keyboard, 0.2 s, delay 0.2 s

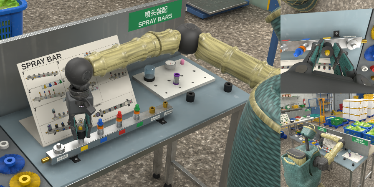R -159 960 1263, 0 100 0, -95 0 -31, 30. Base. Camera 1050, 2 54 84, 100 -4 0

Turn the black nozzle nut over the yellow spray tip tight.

> e23 x10
